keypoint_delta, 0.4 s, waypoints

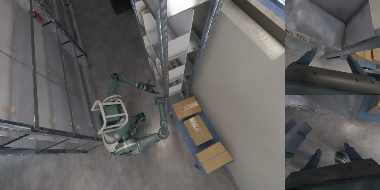R -106 1399 499, -22 93 30, 66 37 -66, 75. L -106 1393 631, 70 71 9, 40 -29 -87, 98. Base. Camera 1619, -17 91 38, 98 19 0

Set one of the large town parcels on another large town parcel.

R500500500 L500500500 B500441501
